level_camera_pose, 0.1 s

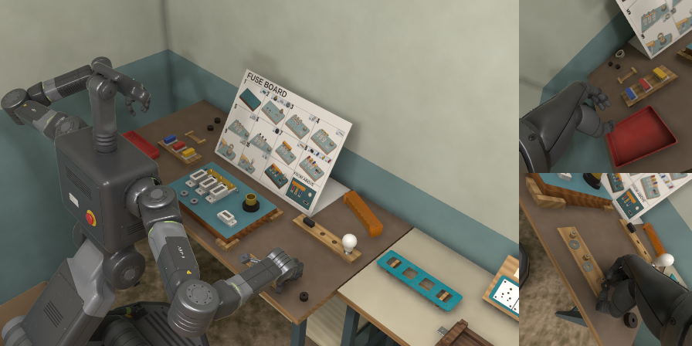R 79 1272 1093, 1 100 0, 30 0 95, 13, tips 17 28 106, 17 68 108, 6 43 75, -10 40 66, -21 39 60. L -436 1098 1767, 0 100 0, -74 0 -67, 28, tips 15 -25 124, 24 -68 125, 6 -68 126, -10 -40 66, -22 -39 59. Base. Camera 1272, 1 62 79, 100 -1 0
R520818523501600500530500595013t500500500i500500500m500500500r500500500l500500500 L391774692500600500426500433028t500500500i500500500m500500500r500500500l500500500 B500500500

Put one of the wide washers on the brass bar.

R520819523500600500529500596012t500502500i499501500 Ll501500499
